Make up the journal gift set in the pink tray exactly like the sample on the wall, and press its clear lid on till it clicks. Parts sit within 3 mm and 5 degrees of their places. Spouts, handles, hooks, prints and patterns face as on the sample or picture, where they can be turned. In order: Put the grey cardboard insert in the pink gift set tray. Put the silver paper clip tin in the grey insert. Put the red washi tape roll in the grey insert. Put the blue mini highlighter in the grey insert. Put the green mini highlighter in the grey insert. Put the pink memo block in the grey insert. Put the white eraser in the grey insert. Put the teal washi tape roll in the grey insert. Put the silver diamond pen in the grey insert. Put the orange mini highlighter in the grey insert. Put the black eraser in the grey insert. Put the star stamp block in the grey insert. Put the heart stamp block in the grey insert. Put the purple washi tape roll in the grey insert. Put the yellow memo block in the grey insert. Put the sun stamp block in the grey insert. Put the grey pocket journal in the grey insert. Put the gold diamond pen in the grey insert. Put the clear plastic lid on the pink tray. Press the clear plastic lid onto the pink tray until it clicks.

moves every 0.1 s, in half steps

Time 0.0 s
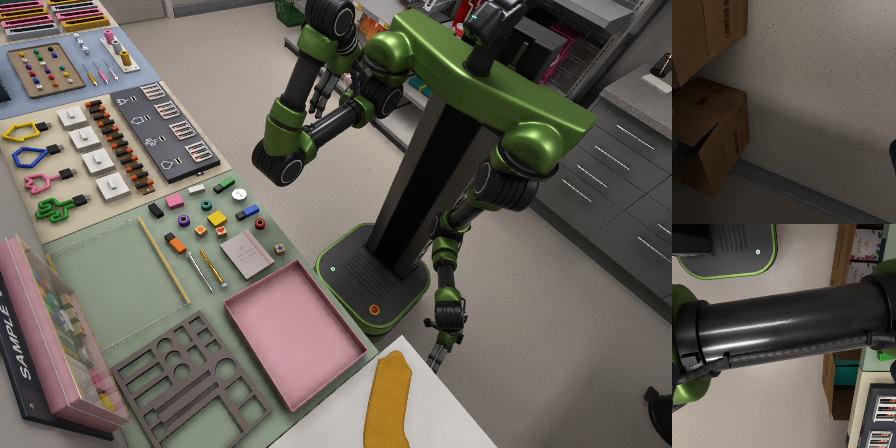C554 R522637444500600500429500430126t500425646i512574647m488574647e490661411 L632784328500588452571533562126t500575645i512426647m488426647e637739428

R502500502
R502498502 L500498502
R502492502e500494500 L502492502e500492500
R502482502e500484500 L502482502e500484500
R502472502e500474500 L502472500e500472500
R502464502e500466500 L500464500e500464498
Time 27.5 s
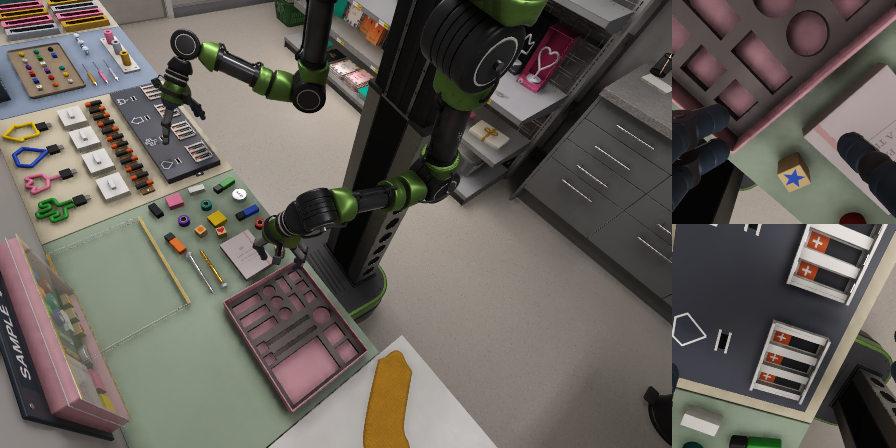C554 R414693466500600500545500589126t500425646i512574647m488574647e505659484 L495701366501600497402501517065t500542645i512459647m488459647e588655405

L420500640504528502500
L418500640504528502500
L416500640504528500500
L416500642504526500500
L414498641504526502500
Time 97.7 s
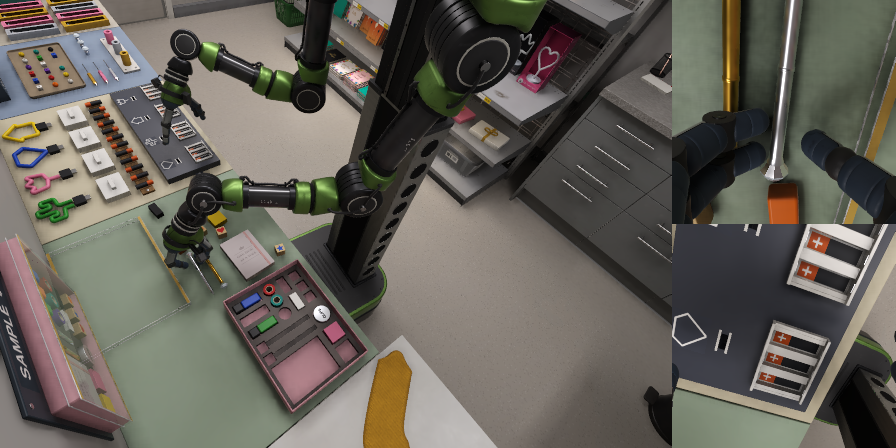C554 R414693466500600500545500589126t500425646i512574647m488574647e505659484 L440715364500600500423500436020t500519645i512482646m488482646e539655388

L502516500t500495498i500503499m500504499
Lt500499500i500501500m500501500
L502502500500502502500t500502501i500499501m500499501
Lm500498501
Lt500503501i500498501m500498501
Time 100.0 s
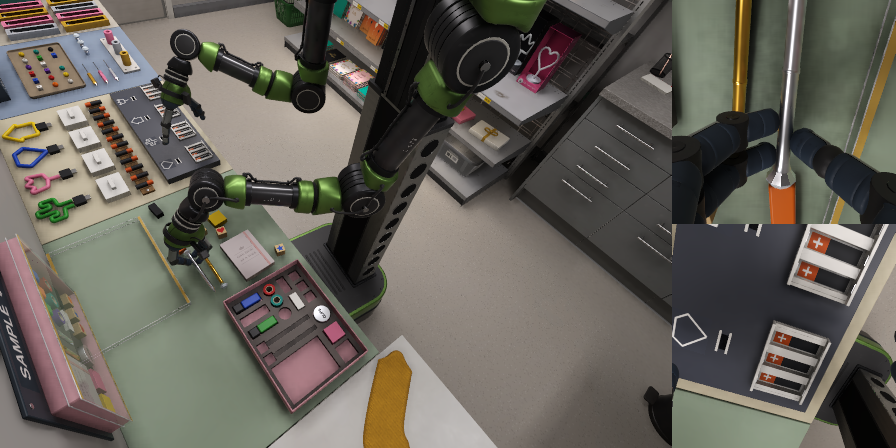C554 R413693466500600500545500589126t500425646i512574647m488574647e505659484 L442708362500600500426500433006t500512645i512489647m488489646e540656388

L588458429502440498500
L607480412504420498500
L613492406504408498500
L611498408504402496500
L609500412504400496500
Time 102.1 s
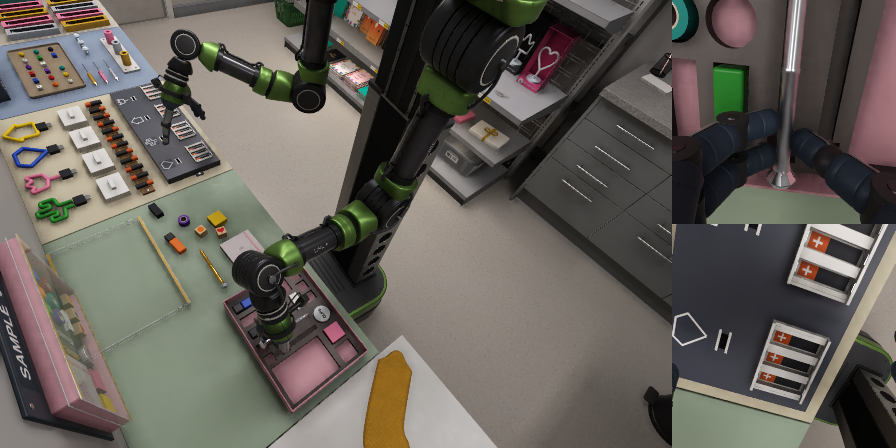C554 R414693466500600500545500589126t500425646i512574647m488574647e505659484 L496708315496600505562507422006t500512645i512489647m488489646e553658382

L500530500
L502520500
hold
hold
hold
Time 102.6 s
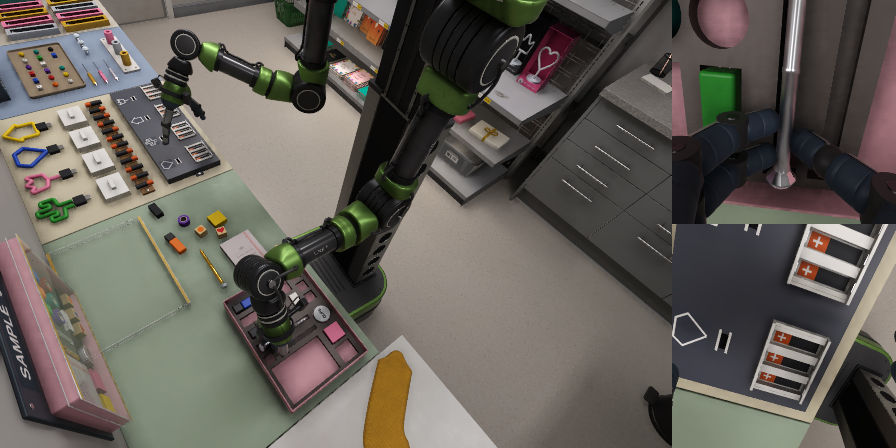C554 R414693466500600500545500589126t500425646i512574647m488574647e505659484 L496712315495600505561506421006t500512645i512489647m488489646e554658382

Lt500497499i500502499m500502499
Lt500499500i500501500m500501500
Lt500501500i500499500m500499500
Lt500503500i500498500m500498500
Lt500504500i500497500m500497500
Lt500503500
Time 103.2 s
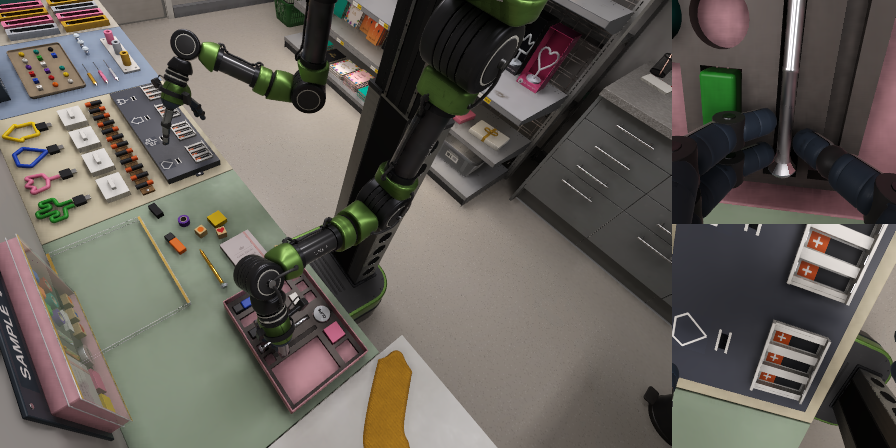C554 R414693466500600500545500589126t500425646i512574647m488574647e505659484 L496712315495600505561506421011t500515645i512486647m488487647e554658382

hold
hold
L502496502
L502478500
L498458504502502500500
L477440519500512500500
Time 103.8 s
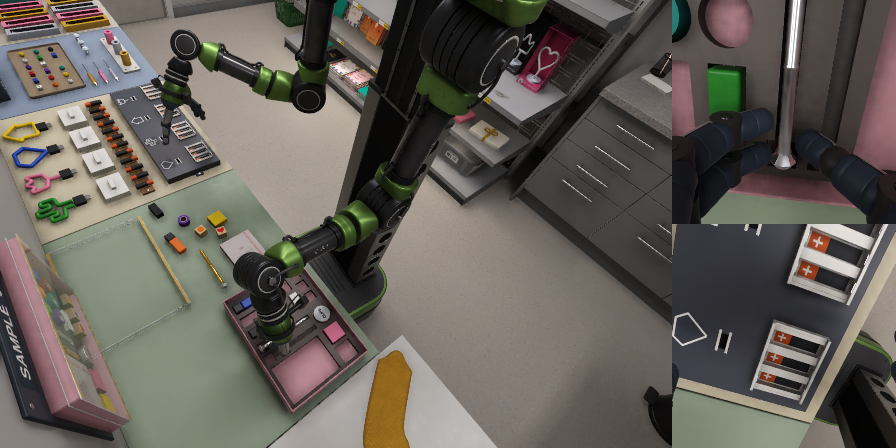C554 R414693466500600500545500589126t500425646i512574647m488574647e505659484 L496709316495600505561507421013t500516645i512485647m488486647e554658382

L452436541500524500500
L420450570498540500500
L399470589498552498500
L384488602498564498500
L380496605498572500500
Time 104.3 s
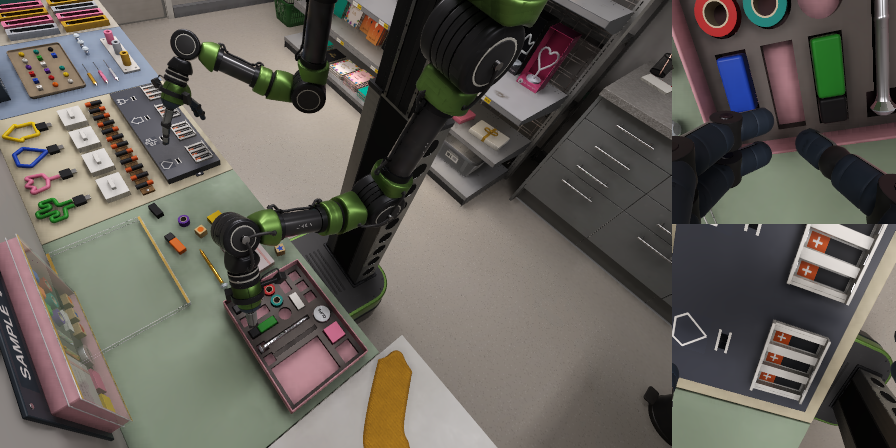C554 R414693466500600500545500589126t500425646i512574647m488574647e505659484 L478701331499600505533505406013t500516645i512485647m488486647e550657384

L378498607498578500500
L380498605498582502500
L380498605498584502500
L380498607498584502500
L378498607498582502500
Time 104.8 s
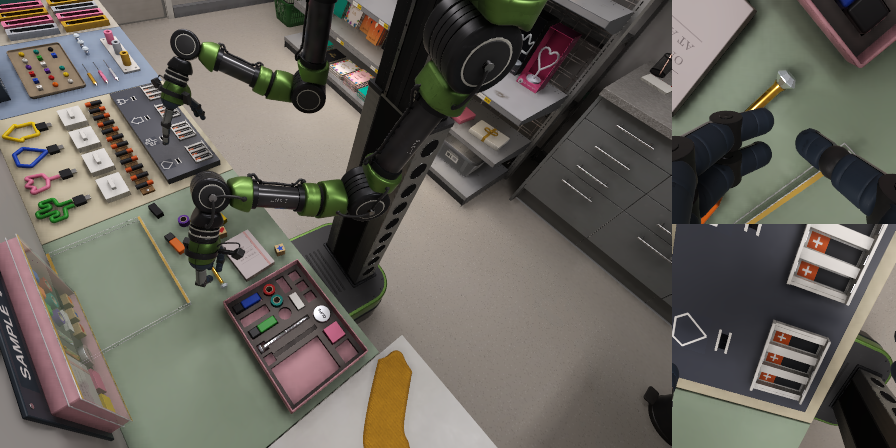C554 R414693466500600500545500589126t500425646i512574647m488574647e505659484 L454701353501600503476503403013t500516645i512485647m488486647e542656386

L378498605498578504500
L382502604498570504500
L388504598498560504500
L403512585500548504500
L420520570500536502500
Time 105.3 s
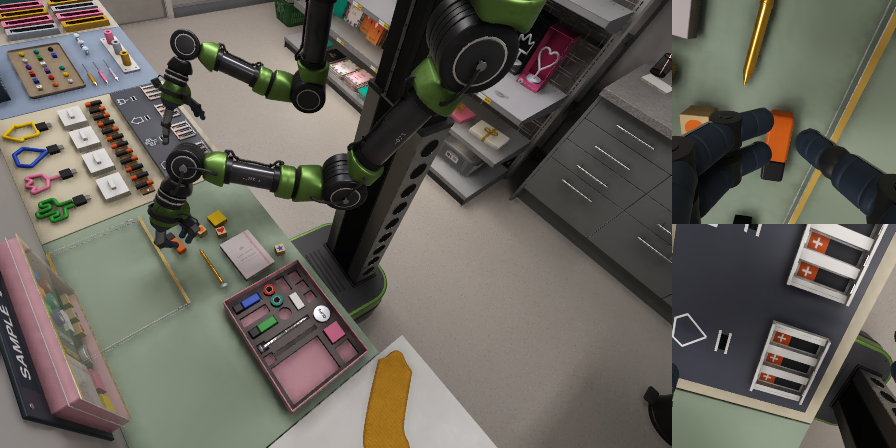C554 R413693466500600500545500589126t500425646i512574647m488574647e505659484 L433702371501600500439501421013t500516645i512485647m488486647e530652390

L445524549
L466524530500510502500
L485516515
hold
hold
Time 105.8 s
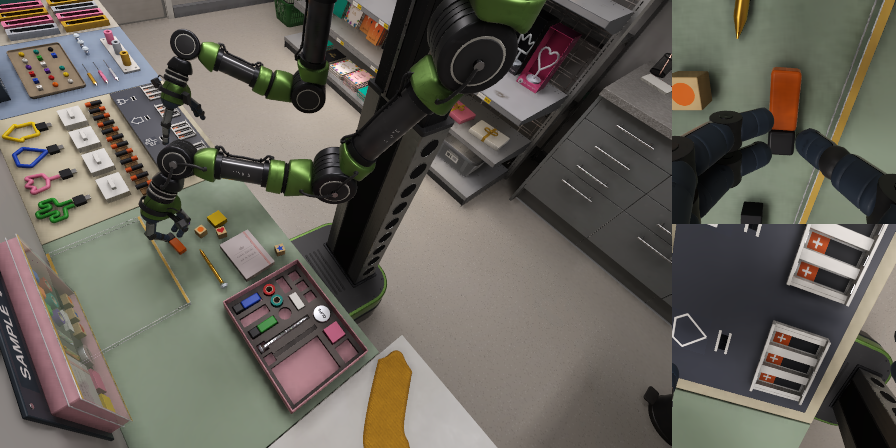C554 R414693466500600500545500589126t500425646i512574647m488574647e505659484 L425706378500600500432500427013t500516645i512485647m488486647e524649392

L502500500
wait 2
L502512498t500508500i500492500m500491500
L504524498t500509500i500491500
L504538498m500492500
L504542500
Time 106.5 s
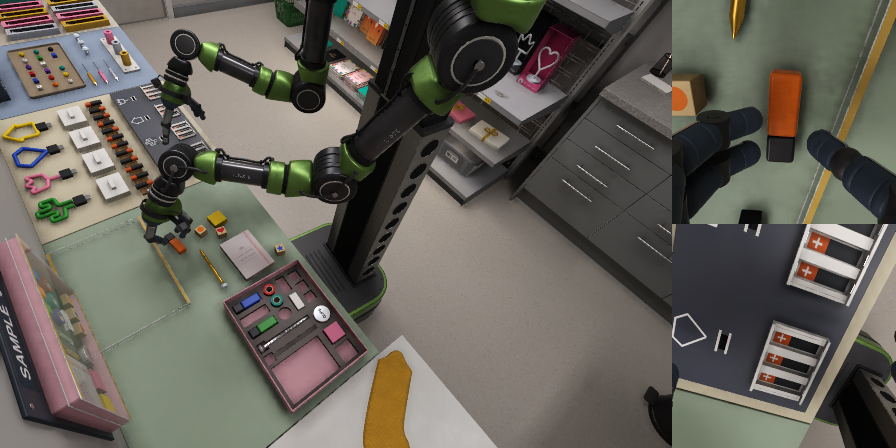C554 R414693466500600500545500589126t500425646i512574647m488574647e505659484 L425709378500600500432500427029t500524645i512478647m488478647e524649391

L504538500
L504530500
hold
hold
hold
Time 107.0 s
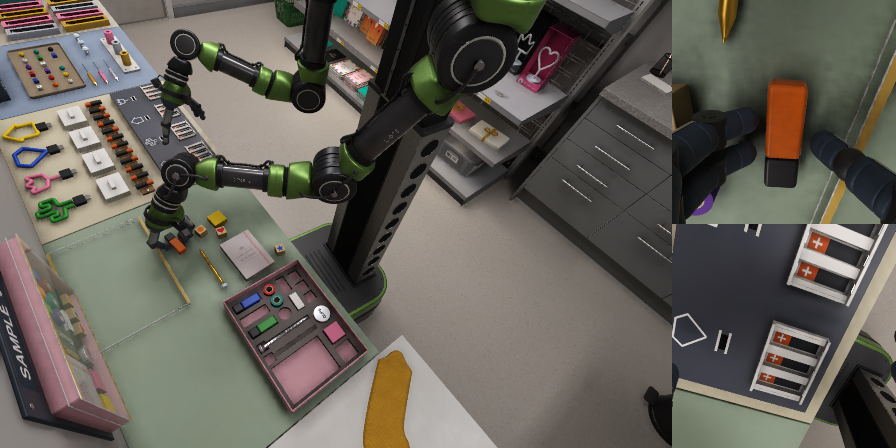C554 R413693466500600500545500589126t500425646i512574647m488574647e505659484 L425715378500600500432500427031t500525645i512476647m488476647e523649391

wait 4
L502498498
hold
hold
Lt500495501i500506500m500506500
Lt500495501
Lt500495500i500506500m500506500
Lt500494500i500506500m500506500
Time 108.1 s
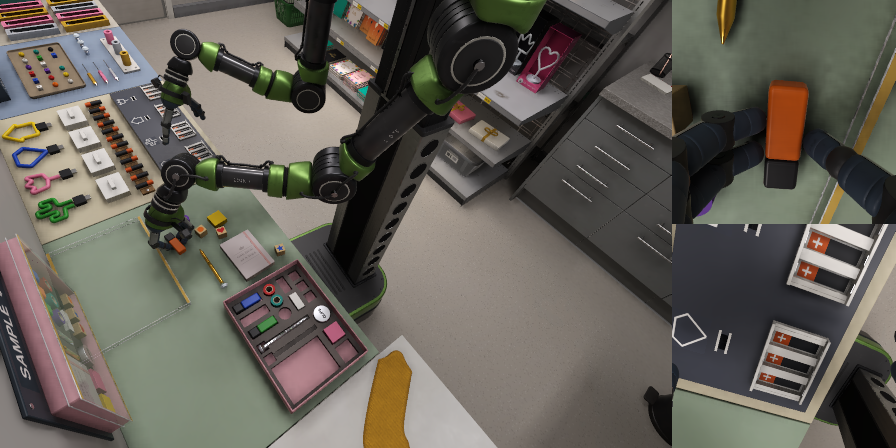C554 R414693466500600500545500589126t500425646i512574647m488574647e505659484 L425715378500600500432500427022t500520646i512482647m488481647e523649391

Lt500493500i500506500m500506500
Lt500498499i500502499m500501499
Lt500495497i500504498m500504498
Lt500492496i500507497m500506497
Lt500490496i500508497m500507497
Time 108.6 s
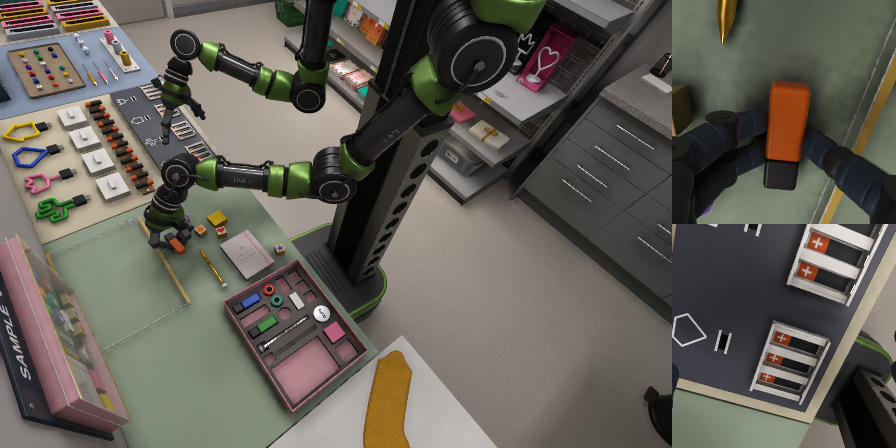C554 R414693466500600500545500589126t500425646i512574647m488574647e505659484 L425715378500600500432500427018t500518645i512483647m488483647e523649391

Lt500491497
L504488500m500507498
L504468500
L512446493500494500500
L529428480500482500500
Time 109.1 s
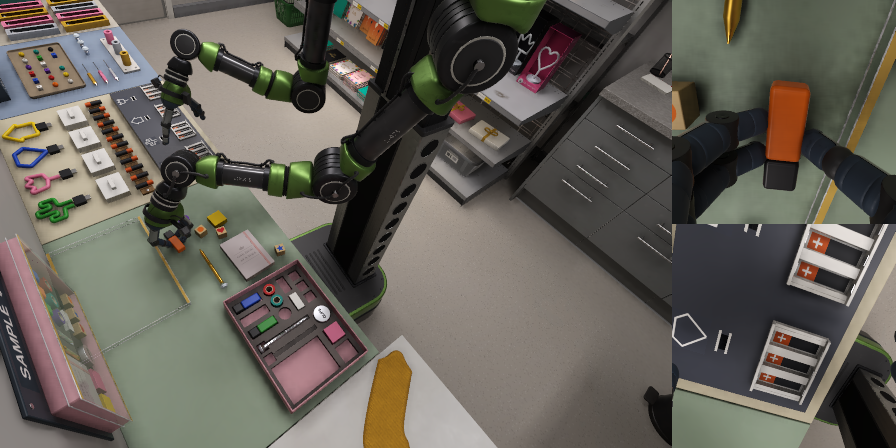C554 R413693466500600500545500589126t500425646i512574647m488574647e505659484 L426711378500600500432500427017t500518645i512483647m488483647e524650391

L558432457500464500500
L588454433500444500500
L609478416500426500500
L619492408500414500500
L621496409500408500500
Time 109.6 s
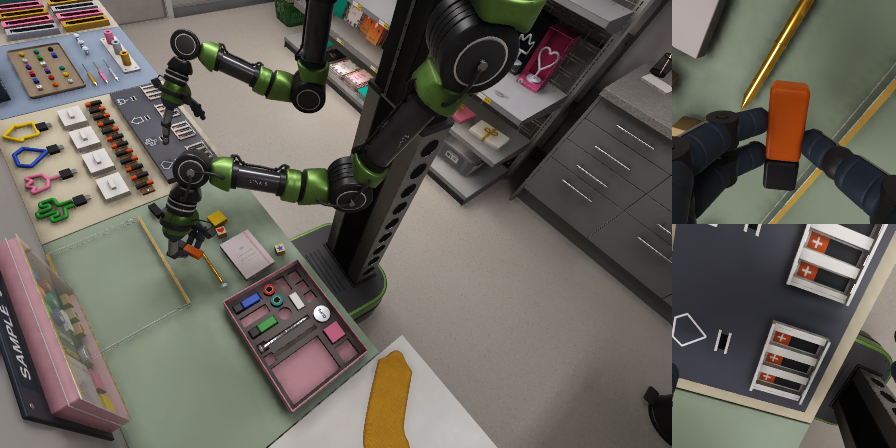C554 R414693466500600500545500589126t500425646i512574647m488574647e505659484 L442703365499600501465500406017t500518645i512483647m488483647e534654389

L619498410500404500500
L619500410498404498500
L619502408498404498500
L619500408498408498500
L617502410500416498500
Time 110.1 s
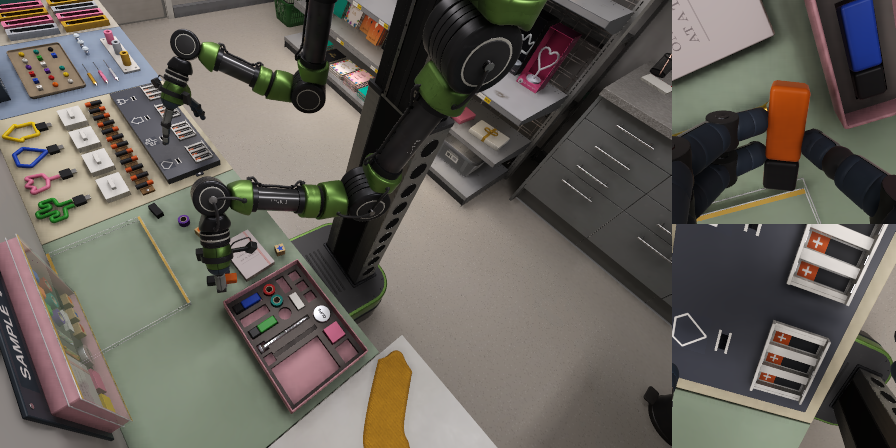C554 R414693466500600500545500589126t500425646i512574647m488574647e505659484 L465703346499600500530500405017t500518645i512483647m488483647e543656386

L609502418500432498500
L594506429500448498500
L573508446500466498500
L552510463
L533510478
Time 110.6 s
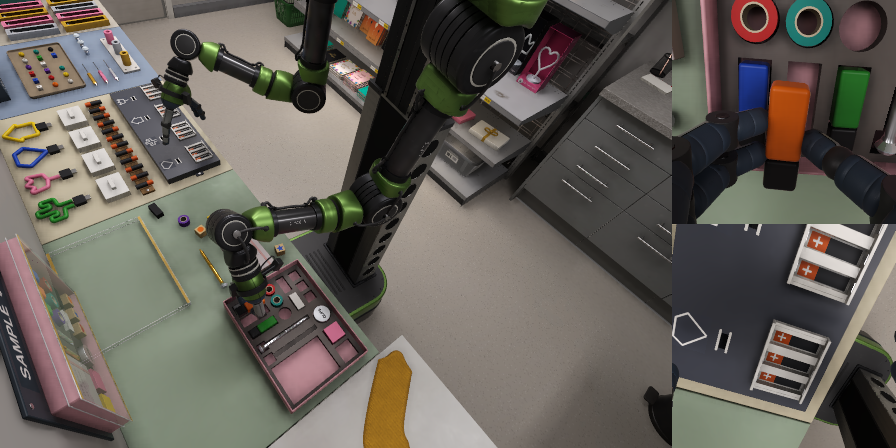C554 R414693466500600500545500589126t500425646i512574647m488574647e505659484 L482704332499600501561501421017t500518645i512483647m488483647e549657384

L519506489498498500500
hold
hold
hold
hold
L500510502502498500500
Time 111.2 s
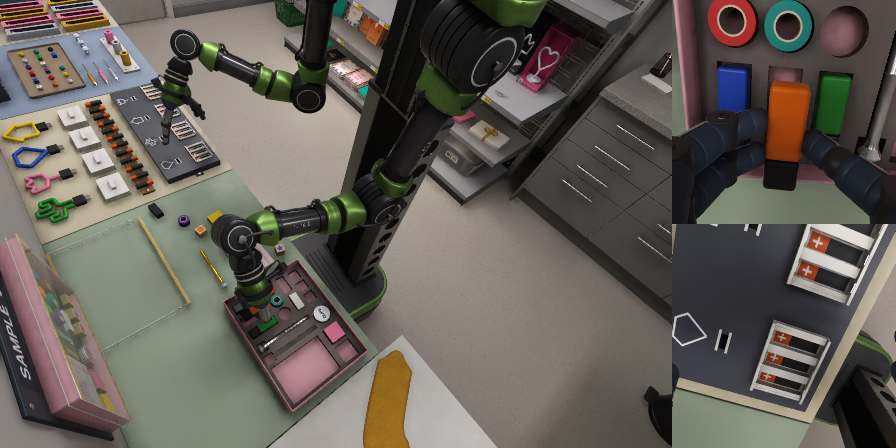C554 R414693466500600500545500589126t500425646i512574647m488574647e505659484 L485705331499600500562500422017t500518645i512483647m488483647e550658384

L500522504
L502530504502498502500
L502530502
L502526502
L502522500
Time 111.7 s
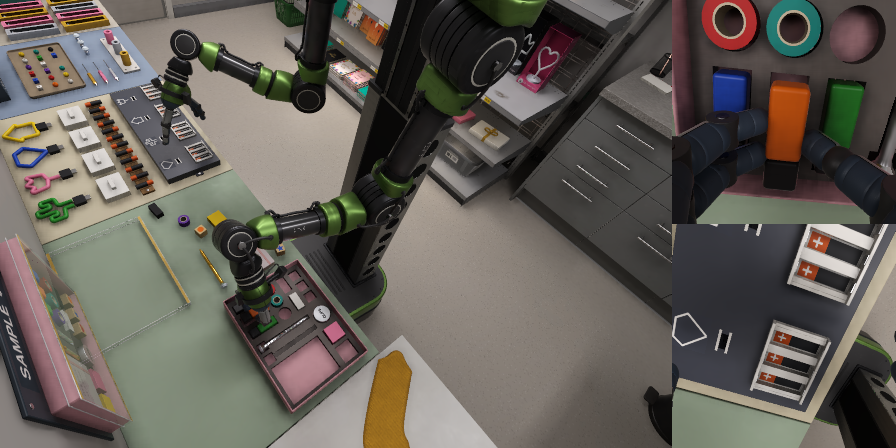C554 R414693466500600500545500589126t500425646i512574647m488574647e505659484 L484710331499600501563501422017t500518645i512483647m488483647e551658384

hold
hold
L502502500
hold
hold
hold
